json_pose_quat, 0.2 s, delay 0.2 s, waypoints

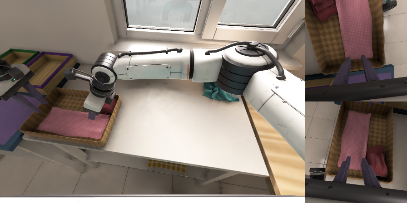R 428 234 864, 7 46 -88, 99 -14 0, 34. L 464 475 860, 0 0 -100, -99 15 0, 34. Base. Head 0 52. Camera 145 0 1298, 61 0 -79, 0 -100 0
{"right": {"position": [0.428, 0.234, 0.864], "rotation": [0.158, -0.733, -0.636, -0.183], "gripper": 0.034}, "left": {"position": [0.464, 0.475, 0.860], "rotation": [0.001, -0.654, 0.757, -0.001], "gripper": 0.034}, "base": [0.000, 0.000, 0.000], "head": [0.000, 0.909]}

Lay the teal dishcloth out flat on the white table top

{"right": {"position": [0.430, 0.228, 0.866], "rotation": [0.159, -0.732, -0.637, -0.185], "gripper": 0.030}, "left": {"position": [0.464, 0.473, 0.862], "rotation": [0.001, -0.655, 0.756, 0.001]}, "base": [0.000, 0.000, 0.001], "head": [-0.002, 0.909]}
